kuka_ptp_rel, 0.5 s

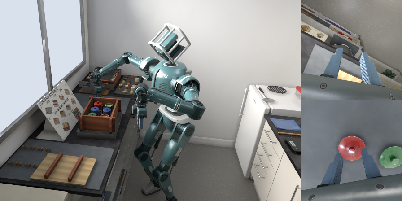R joints 68 91 -91 91 -91 66 13, 339 -556 853, 0 0 -100, -20 -98 0, 36. L joints 96 59 -78 101 96 -106 21, 448 302 1087, 0 0 -100, 37 93 0, 34. Torso joints 414. Base. Camera 1108 1329 1838, -52 -73 -44, -83 55 6

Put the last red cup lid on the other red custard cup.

R: PTP_REL {A1 -1.53, A2 -1.21, A3 -0.98, A4 -1.25, A5 0.06, A6 -2.47, A7 -0.01}
R: GRIP(0.0)
